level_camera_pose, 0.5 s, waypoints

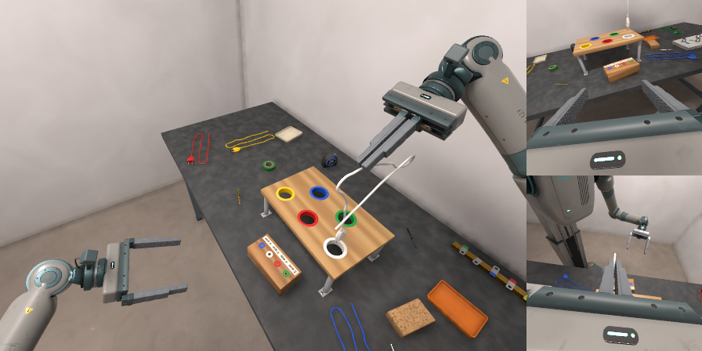R 196 290 347, -71 56 -43, -52 0 85, 4. L -227 604 300, 85 41 33, 36 0 -93, 128. Base. Head -3 43. Camera 760, 0 68 73, 100 0 0
R549573337429556457448500585004 L443651325585541533536500407128 B500500500 E500500

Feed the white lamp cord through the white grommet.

R549576336429555457448500585000 B500500501
